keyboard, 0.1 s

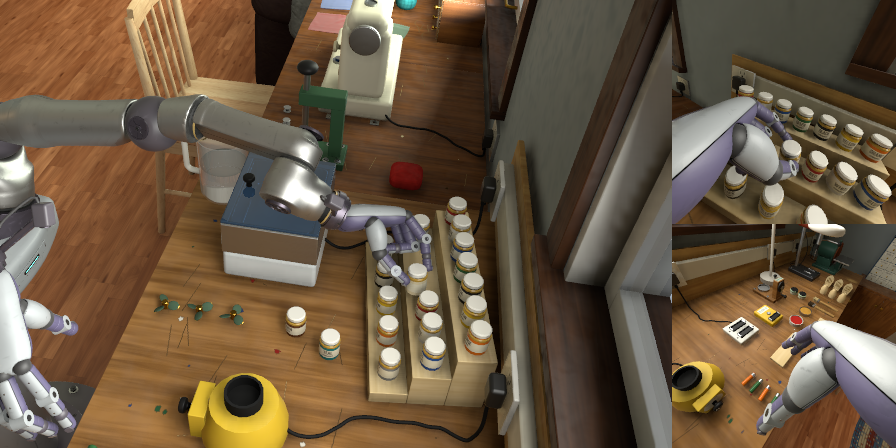R -276 686 479, 35 92 19, 15 15 -98, 106, tips 16 -12 136, 28 115 137, 6 116 138, -18 116 134. L 184 788 780, 53 62 -57, -79 11 -61, 7, tips 17 -29 137, 24 -73 138, 6 -31 79, -11 -28 70. Camera 907, 5 66 75, 100 -7 0

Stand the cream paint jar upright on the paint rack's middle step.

L> d3 f2 w1 x7
